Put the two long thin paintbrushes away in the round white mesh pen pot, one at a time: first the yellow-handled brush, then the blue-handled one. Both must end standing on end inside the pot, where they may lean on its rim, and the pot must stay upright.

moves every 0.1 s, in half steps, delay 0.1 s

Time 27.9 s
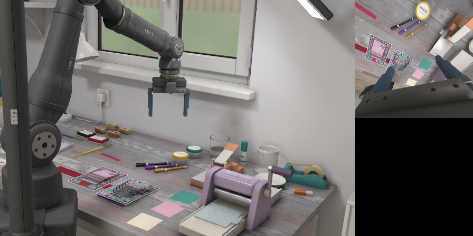C515 R496594615500600500599500515110

hold
R493502507500502500500
R482508519500504500491
R463516537499508501500
R447522552498512504486
R435528562498518504500
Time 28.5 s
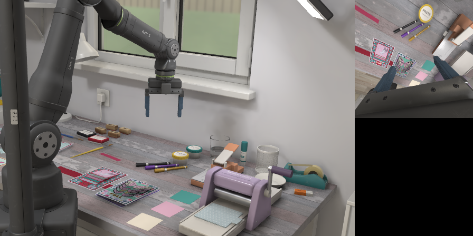C515 R491596620499600500599501511092

R432534568498522504489
R428536569497524506500
R426538570497524506490
R426538570496526504500
R426542570494528505489
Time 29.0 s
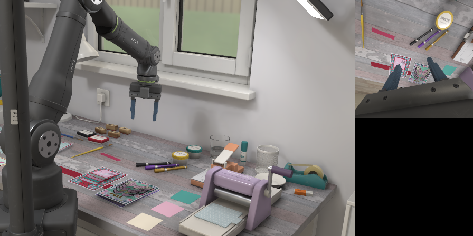C515 R472606639495600497599505490069

R429542568494528505500
R429544568493528504489
R431542566493528504500
R431544566491528502490
R431548566493528501500
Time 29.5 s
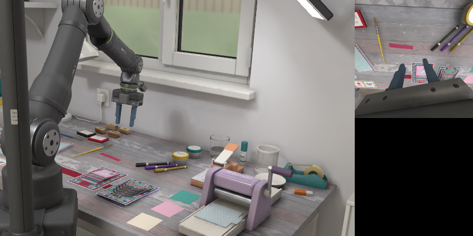C515 R453617657490599492593507464038

R431550566493526501491
R433550567492524500500
R435550565492524500500
R435552562492522500500
R441552557494518500500
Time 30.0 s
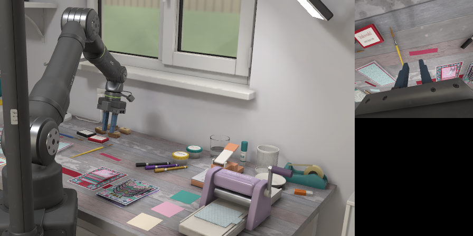C515 R435630675488598486582502443028

R453546546496512498500
R466536534497510500500
R481520518
R494508505
R499502501
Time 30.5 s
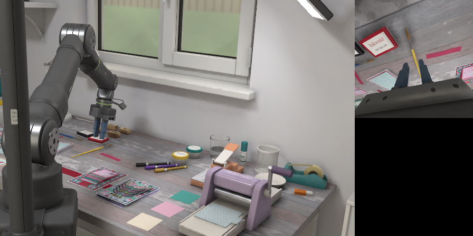C515 R426639684487598484576500436028

hold
hold
R501508499
R502520496
R500534494500502500500
R499546496
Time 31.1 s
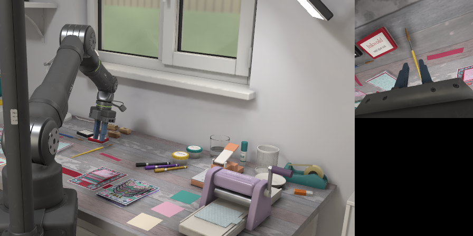C515 R426643683486598484576500436028

R499544499
R500536500
R500520500
R500508500
hold
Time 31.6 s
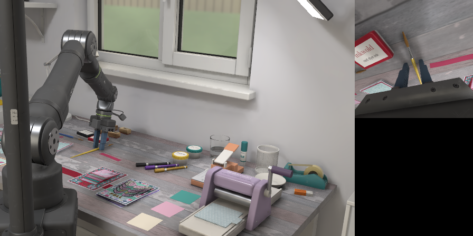C515 R426651683486598484576500435028

R500500500500500500472
hold
hold
hold
hold
hold
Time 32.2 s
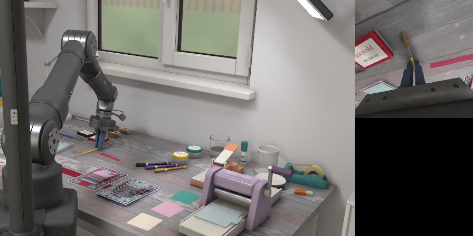C515 R426651683486598484576500435008

R500496500
R500480500
R503460500
R507436499
R511424498
R513432496
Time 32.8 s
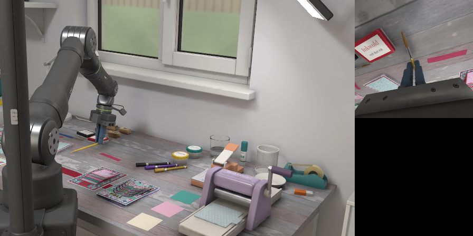C515 R426643683486598484576500435008

R513452496
R507476496
R501494499
hold
hold
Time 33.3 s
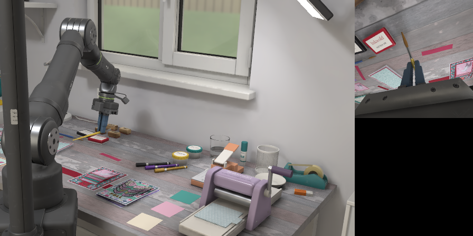C515 R429633682486598484576500435008

R503486489500504497500
R510470475500508494500
R524452459502512490500
R535442446501516486500
R549434438501520483500
